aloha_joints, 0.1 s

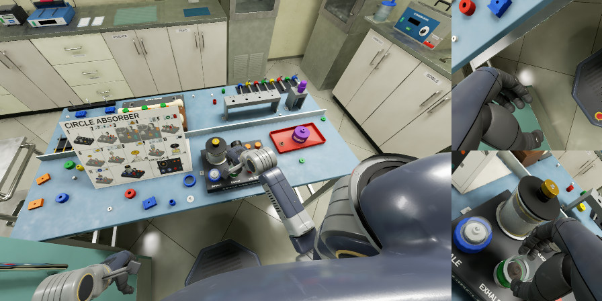R joints -40 -10 32 112 5 -67 1, 414 -163 102, 0 0 -100, 99 16 0, 34, tips 15 21 124, 24 70 125, 7 71 125, -10 42 56, -22 42 51. L joints -26 -51 26 133 19 -76 7, 157 252 93, -47 0 -88, -88 0 47, 40, tips 15 -19 124, 21 -74 125, 4 -74 126, -12 -75 122, -27 -77 109. Torso joints 740. Base. Head -18 56. Camera 98 -22 739, 53 -17 -83, -31 -95 0
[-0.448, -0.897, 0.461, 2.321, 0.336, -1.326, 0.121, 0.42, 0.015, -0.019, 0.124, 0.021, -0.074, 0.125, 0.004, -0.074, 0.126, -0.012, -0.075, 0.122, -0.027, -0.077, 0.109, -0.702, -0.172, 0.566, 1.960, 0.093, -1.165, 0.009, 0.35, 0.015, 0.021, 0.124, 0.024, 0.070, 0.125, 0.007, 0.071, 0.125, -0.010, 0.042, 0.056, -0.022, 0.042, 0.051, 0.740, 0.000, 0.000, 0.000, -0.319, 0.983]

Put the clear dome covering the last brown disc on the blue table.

[-0.448, -0.897, 0.461, 2.322, 0.336, -1.326, 0.121, 0.42, 0.015, -0.019, 0.125, 0.021, -0.074, 0.126, 0.004, -0.074, 0.126, -0.012, -0.075, 0.122, -0.027, -0.077, 0.109, -0.682, -0.150, 0.588, 2.015, 0.099, -1.241, -0.013, 0.20, 0.016, 0.030, 0.122, 0.023, 0.065, 0.124, 0.006, 0.067, 0.124, -0.010, 0.042, 0.057, -0.021, 0.042, 0.051, 0.740, 0.000, 0.000, 0.000, -0.319, 0.982]
